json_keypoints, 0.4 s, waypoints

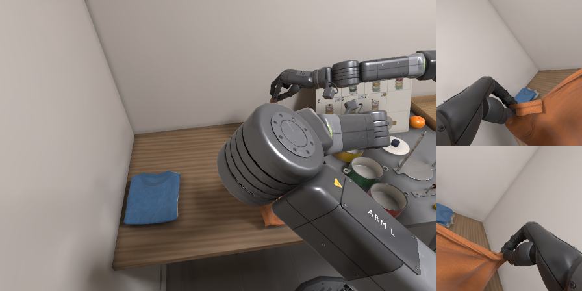R 614 -135 277, 47 22 -86, 78 36 51, 0, tips 13 40 125, 23 45 124, 6 52 126, -10 43 56, -22 42 51. L 442 92 310, 41 21 -89, -79 -40 -46, 0, tips 14 -36 125, 25 -47 125, 7 -50 126, -10 -43 56, -22 -41 51. Base. Camera 168 475 764, 57 -44 -69, -65 -76 -4
{"right": {"points": [557.8, -161.4, 379.7, 605.8, -139.1, 271.6, 621.4, -131.9, 281.9], "thumb": [13.3, 39.8, 125.1], "index": [23.4, 45.4, 124.1], "middle": [6.3, 52.0, 125.7], "ring": [-9.8, 42.8, 55.6], "little": [-21.7, 41.9, 51.0]}, "left": {"points": [392.4, 67.6, 416.6, 433.7, 88.5, 305.5, 449.6, 96.5, 314.7], "thumb": [13.6, -35.5, 124.9], "index": [24.7, -47.1, 124.7], "middle": [7.0, -49.7, 126.5], "ring": [-9.8, -42.6, 55.8], "little": [-22.0, -41.5, 50.7]}, "base": [0.0, 0.0, 0.000]}

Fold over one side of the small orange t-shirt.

{"right": {"points": [593.5, -134.7, 380.1, 641.6, -111.1, 272.2, 657.0, -103.7, 282.6], "thumb": [21.6, 85.9, 97.4], "index": [17.0, 27.8, 113.8], "middle": [3.6, 30.2, 111.5], "ring": [-9.9, 43.0, 55.3], "little": [-21.2, 41.4, 51.5]}, "left": {"points": [420.9, 88.8, 408.8, 460.3, 109.8, 297.0, 476.1, 118.1, 305.9], "thumb": [17.3, -58.8, 116.1], "index": [20.7, -38.4, 121.3], "middle": [4.8, -37.3, 119.4], "ring": [-9.9, -42.8, 55.6], "little": [-21.7, -41.5, 50.6]}, "base": [0.1, 0.0, 0.000]}
